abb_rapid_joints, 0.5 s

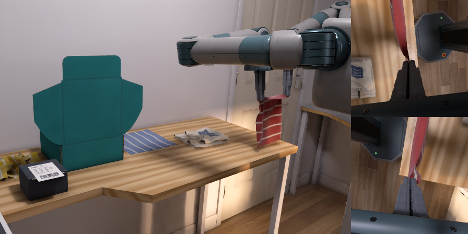R joints 120 47 -124 136 -75 66 -11, 398 -210 250, -14 7 -99, 99 0 -14, 2. L joints 83 18 -79 124 -84 95 16, 398 -3 250, -14 -7 -99, -99 0 14, 2. Torso joints 805. Base. Camera -417 1221 547, 71 -65 -27, -66 -75 6
T_ROB_R: MoveAbsJ [119.6,46.7,-123.7,135.8,-74.7,65.7,-11.2], vmax, fine, tool0;
T_ROB_R: g_MoveTo 2.0;
T_ROB_L: MoveAbsJ [82.8,18.2,-79.2,124.1,-84.3,95.1,16.2], vmax, fine, tool0;
T_ROB_L: g_MoveTo 2.2;
Set_torso [804.6];
Set_base [0.0,0.0,0.0];

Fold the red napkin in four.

T_ROB_R: MoveAbsJ [119.6,46.7,-123.6,135.7,-74.6,65.8,-11.3], vmax, fine, tool0;
T_ROB_R: g_MoveTo 5.1;
T_ROB_L: MoveAbsJ [82.9,18.1,-79.2,124.0,-84.3,95.1,16.2], vmax, fine, tool0;
T_ROB_L: g_MoveTo 4.3;
Set_base [-0.1,-0.1,0.0];
